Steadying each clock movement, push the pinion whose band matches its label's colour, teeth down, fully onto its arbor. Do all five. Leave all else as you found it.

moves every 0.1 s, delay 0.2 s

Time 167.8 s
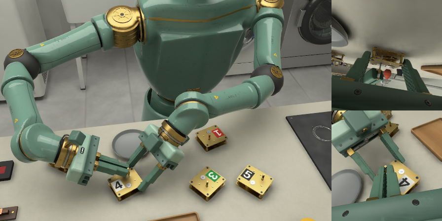C541 R477652374589545501501500400003e401624440 L479660373436565458555500417060e571635440

hold
R500500501500501500510
R500500501500500500509
hold
hold
R500497500
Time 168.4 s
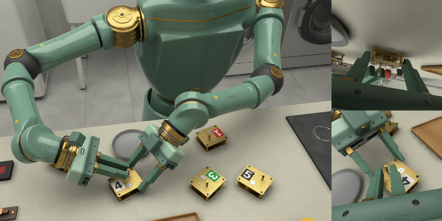C541 R477653374589545501501501400012e401624440 L479660373436565458555500417060e571635440

R501492500
R503487501
R504487501
R504489501
R503493501
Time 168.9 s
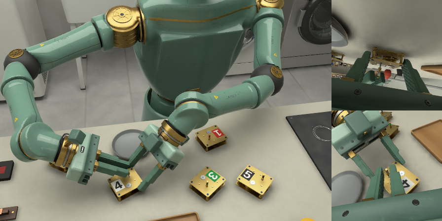C541 R478649374589545501501501400012e401623440 L479660373436565458555500417060e571635440

hold
hold
R500500501500500500487
hold
hold
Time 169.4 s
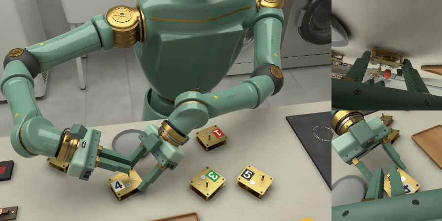C541 R479647374589545501501501400007e401623440 L479660373436565458555500417060e571635440

R500502500
R500504500
R501505501
R501506501
R500507501
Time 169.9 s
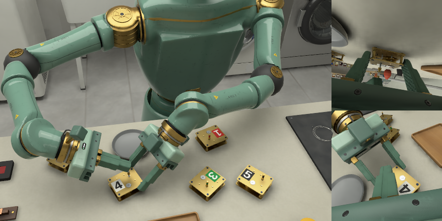C541 R479648374590545501501501400000e401623440 L479660373436565458555500417060e571635440

R500509500
R500511500
R501509501
R500509501
hold
